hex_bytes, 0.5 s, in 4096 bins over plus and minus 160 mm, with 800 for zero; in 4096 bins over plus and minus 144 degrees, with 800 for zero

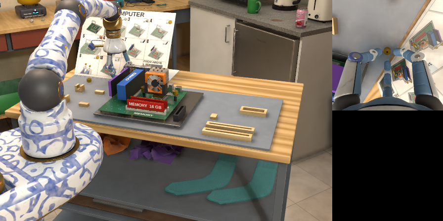R -213 589 1624, 1 100 -1, 43 0 90, 31, tips 0 -24 147, 20 12 147, -20 11 146. Base. Camera 638, -1 43 90, 100 2 0

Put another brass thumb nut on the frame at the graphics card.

7FD7F695C800807800C75800800800800800800800800800800800800
